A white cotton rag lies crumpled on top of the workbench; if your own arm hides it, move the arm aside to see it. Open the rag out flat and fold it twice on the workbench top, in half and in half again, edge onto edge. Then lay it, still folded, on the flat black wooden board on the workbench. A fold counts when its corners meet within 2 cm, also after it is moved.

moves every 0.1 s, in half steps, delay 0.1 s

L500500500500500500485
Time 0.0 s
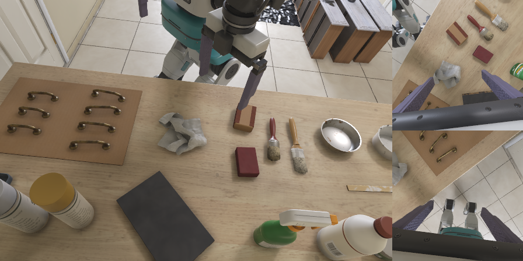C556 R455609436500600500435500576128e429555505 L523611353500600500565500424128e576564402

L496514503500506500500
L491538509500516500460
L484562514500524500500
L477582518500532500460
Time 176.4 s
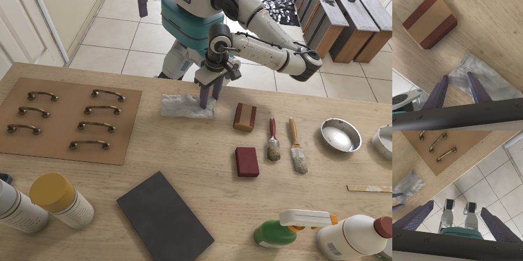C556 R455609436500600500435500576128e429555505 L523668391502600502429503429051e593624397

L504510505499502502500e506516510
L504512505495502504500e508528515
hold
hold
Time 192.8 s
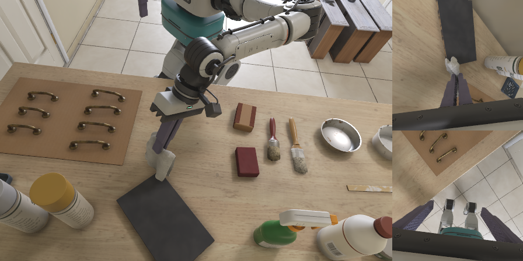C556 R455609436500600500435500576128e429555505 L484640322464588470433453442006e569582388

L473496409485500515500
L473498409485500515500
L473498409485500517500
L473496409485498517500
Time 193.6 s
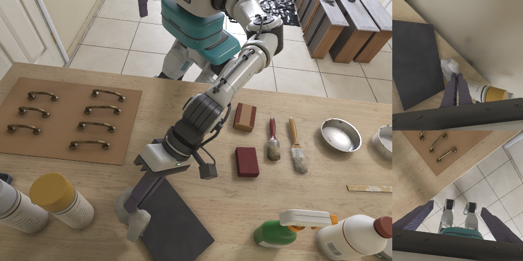C556 R455609436500600500435500576128e429555505 L472639285447572455446430453006e548590380

hold
hold
hold
hold
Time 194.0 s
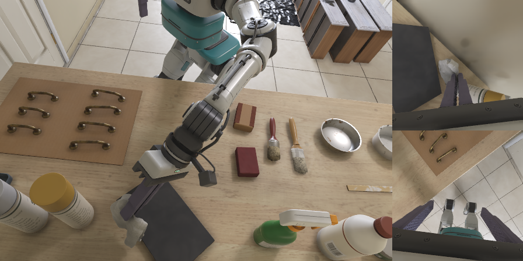C556 R455609436500600500435500576128e429555505 L472639282445570453447428454006e545593379

hold
hold
hold
hold
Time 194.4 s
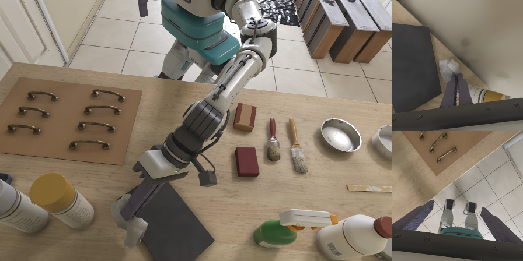C556 R455609436500600500435500576128e429555505 L472639282445570453447428454006e545593379

hold
L502498522511492497500
L506496544524482492500
L512494563536474487500
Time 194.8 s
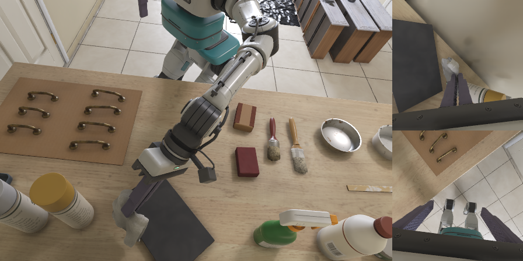C556 R455609436500600500435500576128e429555505 L472639286449573455448432448006e545591380

L515496575542468484500
L513498574543462486500
L511498569540458492500
L510502555532452499500
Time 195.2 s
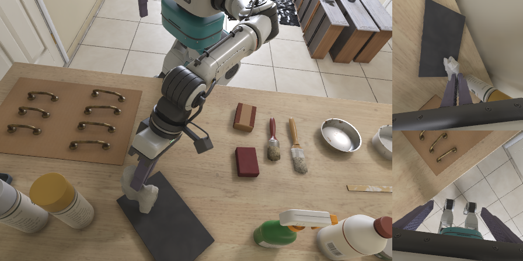C556 R455609436500600500435500576128e429555505 L475638301466589469461457419006e542583382

L507502542524446501500
L506502537521442502500
L505502534521442504500
L507504535521442504500e492478512
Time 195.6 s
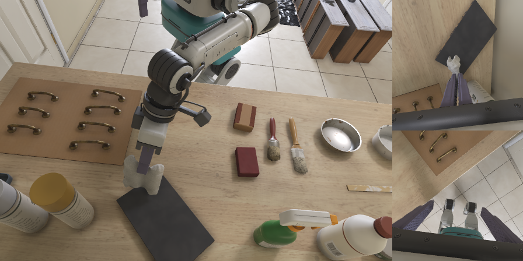C556 R455609436500600500435500576128e429555505 L477638310477594474499473404005e541578385

L507504535521442504500
L507502535520444506500
L507504535520444506504
L507504535521442504500
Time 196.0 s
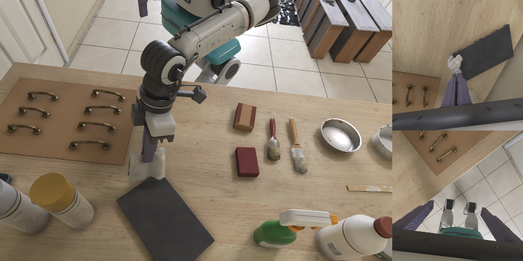C556 R455609436500600500435500576128e429555505 L479639318484597480541488410004e540574387

L504504536521442504500e497500501
L507502535520442506500e509500500
L508504533516442508500
L507502535512442511500
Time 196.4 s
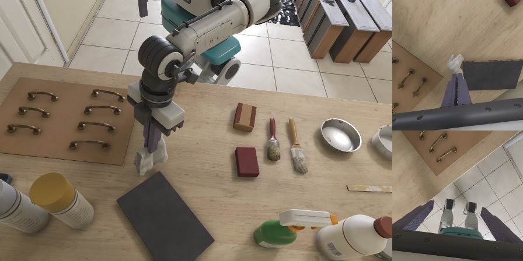C556 R455609436500600500435500576128e429555505 L480639325487598488576502435004e540573387

L506504537510442512500
L507504535509442514500
L507502535508440515500
L507502535508440515500
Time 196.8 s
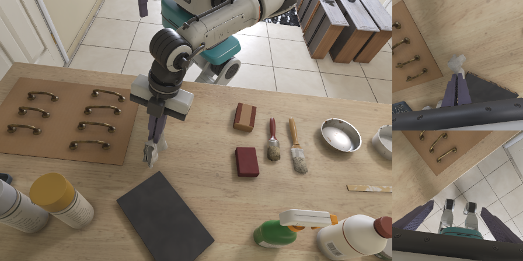C556 R455609436500600500435500576128e429555505 L481640333483598488596514475004e548569389

L507502535507440513500
L507504535507440513500
L507504535509442514500e527474525
L507504535509442514500e525476526
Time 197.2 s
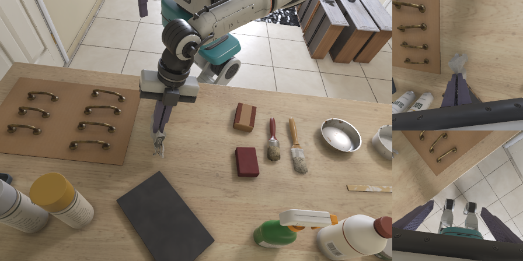C556 R455609436500600500435500576128e429555505 L483641341479596485595524520004e557565394

L507504535506442514500e533490519
L512510533502448517500e548496520
L517518532495460522500
L526534529483478529500
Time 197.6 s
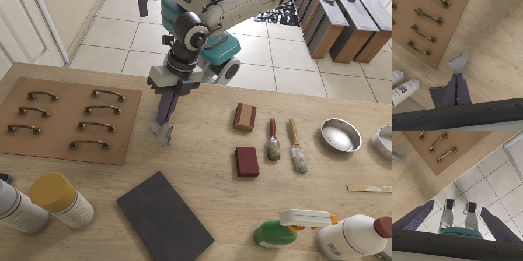C556 R455609436500600500435500576128e429555505 L485643349474594478575534556004e565562399

L532546530474492532500
L533550535480498526500
L535548536487500516500
L536546535
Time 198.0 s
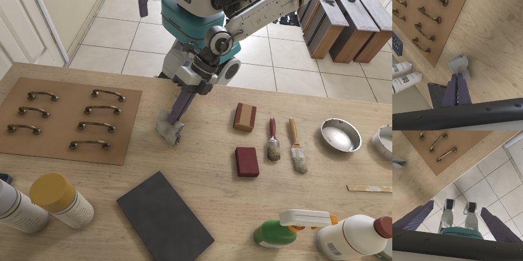C556 R455609436500600500435500576128e429555505 L492652356457582462562557554004e581562407

L538546535
L536540530
L531532527
L528526524
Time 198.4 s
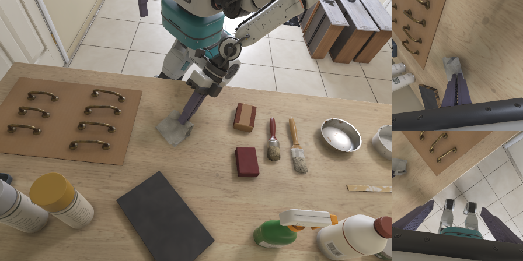C556 R455609436500600500435500576128e429555505 L500662363455581461561559553004e586562411

L525522522500500500500
L516514513
hold
L500500500
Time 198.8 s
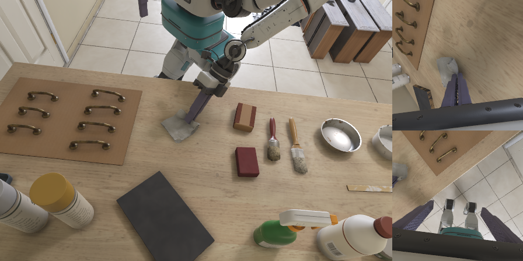C556 R455609436500600500435500576128e429555505 L504665366455581461561559553004e591566413

hold
L500500500500500500519
hold
hold
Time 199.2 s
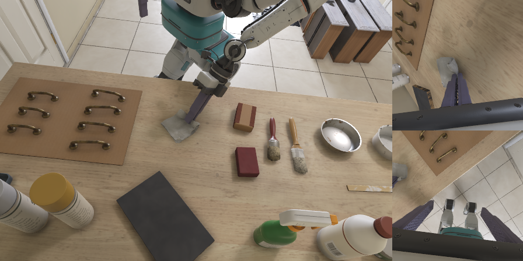C556 R455609436500600500435500576128e429555505 L504665366456581461561559553004e591565413

hold
hold
hold
L504498502
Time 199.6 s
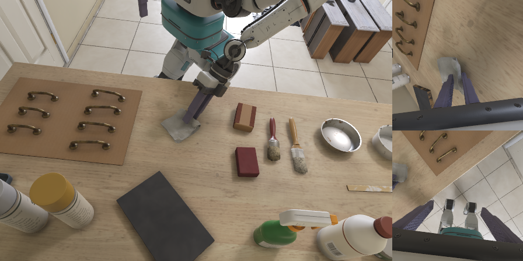C556 R455609436500600500435500576128e429555505 L504665366455581461561559553022e591566413

L513482509505500496500e486464527
L518462514507504490500e489454544
L511462510502520488500e516492531
L504476502498536486500e541540503
